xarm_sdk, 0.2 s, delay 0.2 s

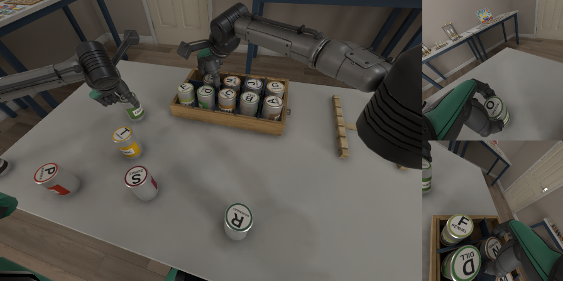R 629 188 894, 6 -6 -100, 71 70 0, 47, tips 15 12 125, 24 74 126, 6 74 125, -10 43 56, -22 42 51. L 490 409 887, 28 -7 -96, -26 -97 -1, 43, tips 15 -13 124, 23 -71 125, 6 -71 125, -10 -40 61, -21 -40 55. Base. Head 17 43. Camera 152 25 1244, 57 21 -79, 29 -96 -5
right.set_servo_cartesian([629.3, 187.9, 893.8, 179.9, 4.6, 134.8])
right.set_gripper_position(418)
right.move_thumb(15.1, 11.6, 124.6)
right.move_index(23.7, 74.0, 125.8)
right.move_middle(5.6, 73.7, 125.1)
right.move_ring(-10.2, 43.1, 56.2)
right.move_little(-21.9, 41.6, 51.3)
left.set_servo_cartesian([490.1, 408.8, 886.8, -179.4, -17.0, -15.3])
left.set_gripper_position(383)
left.move_thumb(15.3, -13.1, 124.4)
left.move_index(23.5, -71.1, 125.2)
left.move_middle(6.2, -71.5, 125.3)
left.move_ring(-9.6, -40.1, 61.4)
left.move_little(-20.8, -39.7, 55.3)
base.move(0.0, 0.0, 0.0)
head.move(17.1, 43.0)

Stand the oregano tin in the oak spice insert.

right.set_servo_cartesian([628.8, 188.0, 911.7, 179.9, 4.6, 134.8])
right.set_gripper_position(668)
right.move_thumb(15.1, -1.2, 124.6)
right.move_index(23.7, 92.0, 125.8)
right.move_middle(5.6, 91.2, 125.1)
right.move_ring(-10.2, 39.9, 60.6)
right.move_little(-21.0, 39.4, 56.5)
left.set_servo_cartesian([506.4, 390.3, 934.2, -179.4, -17.1, -18.8])
left.set_gripper_position(250)
left.move_thumb(16.2, -29.7, 122.3)
left.move_index(22.6, -63.5, 123.6)
left.move_middle(6.1, -62.6, 122.5)
left.move_ring(-9.5, -40.9, 56.8)
left.move_little(-21.0, -40.5, 52.2)
head.move(16.9, 42.9)
